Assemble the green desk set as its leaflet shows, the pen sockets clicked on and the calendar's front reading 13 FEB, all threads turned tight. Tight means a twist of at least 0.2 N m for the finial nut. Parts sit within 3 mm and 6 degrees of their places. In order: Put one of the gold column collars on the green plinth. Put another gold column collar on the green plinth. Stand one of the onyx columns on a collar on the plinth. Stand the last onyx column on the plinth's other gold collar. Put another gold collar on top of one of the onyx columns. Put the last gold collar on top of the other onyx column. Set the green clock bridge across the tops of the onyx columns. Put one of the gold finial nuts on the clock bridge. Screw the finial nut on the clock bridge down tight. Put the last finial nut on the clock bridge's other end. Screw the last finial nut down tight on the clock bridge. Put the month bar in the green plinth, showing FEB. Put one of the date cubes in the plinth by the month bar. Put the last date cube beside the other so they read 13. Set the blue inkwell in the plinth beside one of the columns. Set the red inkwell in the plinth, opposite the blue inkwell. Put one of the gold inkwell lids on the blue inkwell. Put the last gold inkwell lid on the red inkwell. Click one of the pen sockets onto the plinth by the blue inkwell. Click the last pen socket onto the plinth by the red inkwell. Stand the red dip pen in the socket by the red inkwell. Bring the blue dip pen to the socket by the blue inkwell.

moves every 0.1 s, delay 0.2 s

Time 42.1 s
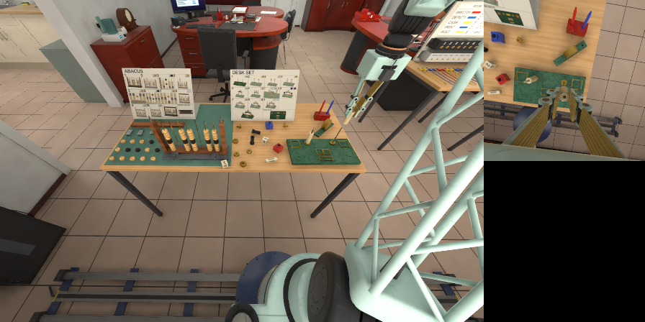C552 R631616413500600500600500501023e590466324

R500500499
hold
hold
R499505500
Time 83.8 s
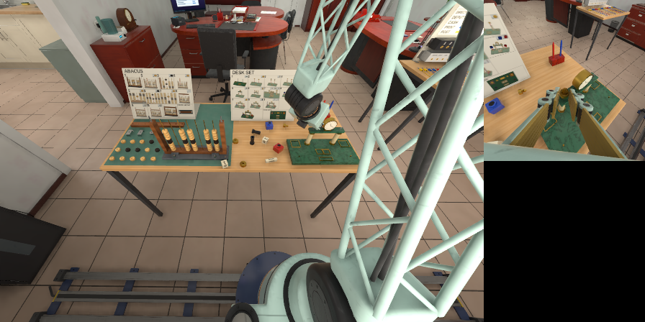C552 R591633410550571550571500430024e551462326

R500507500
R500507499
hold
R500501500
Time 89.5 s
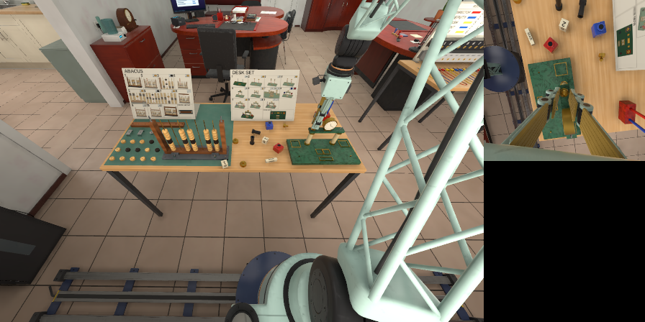C552 R595633413500600500514500599026e575466330

R500500500500459500500
R500500500500460500500
R500500500500460500500
R500500500500460500500
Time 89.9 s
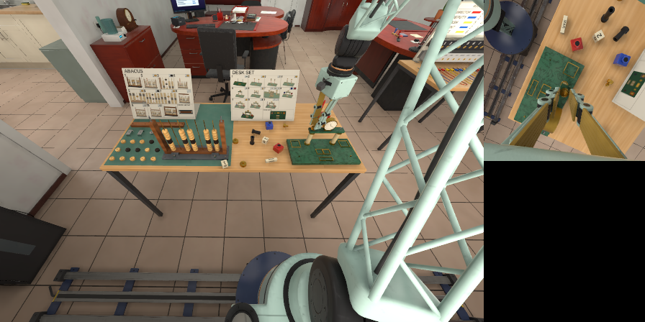C552 R595632413500600500461500592026e575466330

R500500500500460500500
R500500500500465500500
R500500500500476500500
R500500500500487500481
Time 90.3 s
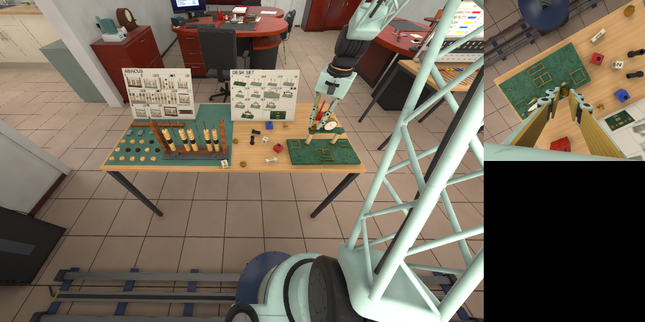C552 R595632413500600500413500550026e574466330

hold
hold
hold
hold
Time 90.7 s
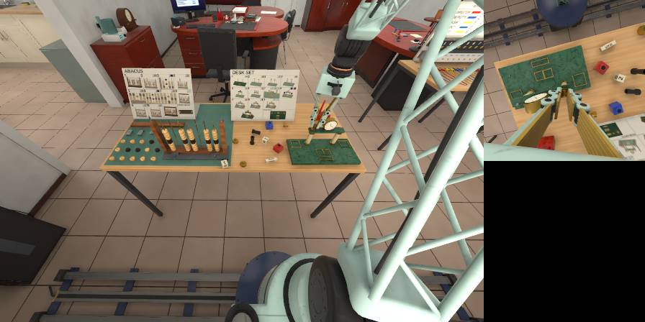C552 R595632413500600500408500539014e574466330

hold
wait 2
R500500499500517500500
R500500499500535500500
R500500500500541500500
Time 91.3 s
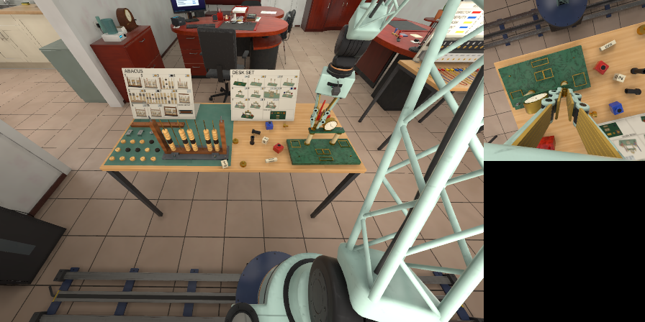C552 R594632413500600500412500548013e574466330

R500500500500542500500
R500500500500542500500
R500500500500541500500
R500500500500541500500
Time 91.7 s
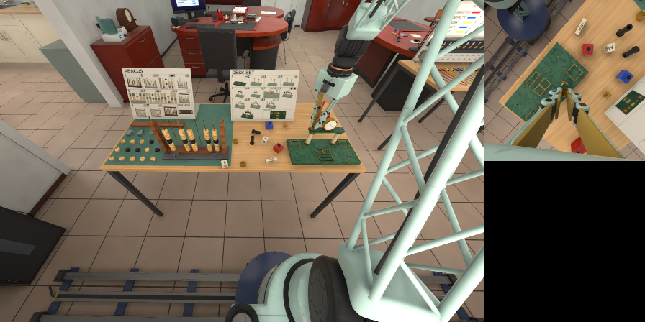C552 R595633413500600500457500590013e574466330

R500500500501541500500
R500500500501542500500
R500500501500542500500
R500500501500541500500
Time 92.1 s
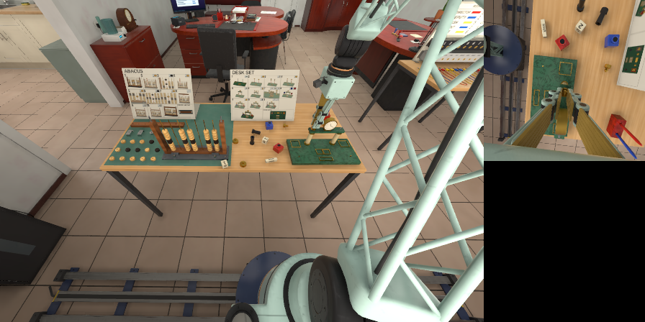C552 R595633413500600500518500598013e575466330

R500500501500541500500
R500499501500541500500
R500499501501541500500
R500499501501542500500
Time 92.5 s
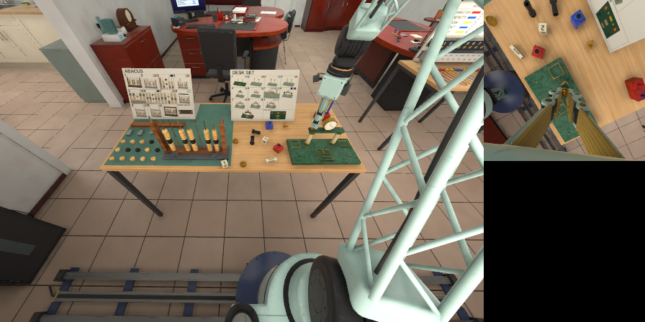C552 R595633412500600499566500575013e575466330

R500499502500542500500
R500499502500541500500
R500499502501541500500
R500499502501541500500
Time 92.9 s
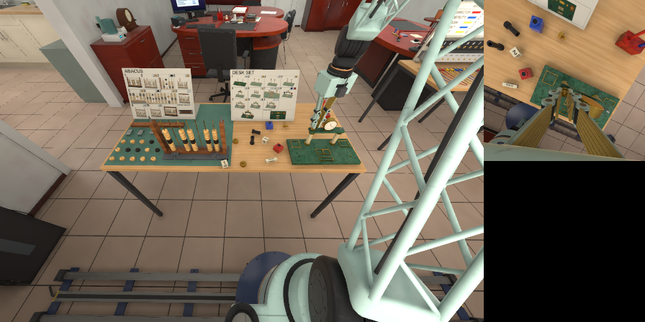C552 R594633412500600499599500515013e574466330

R501499502501542500500
R501499502501542500500
R501499502501541500500
R501499502501541500500
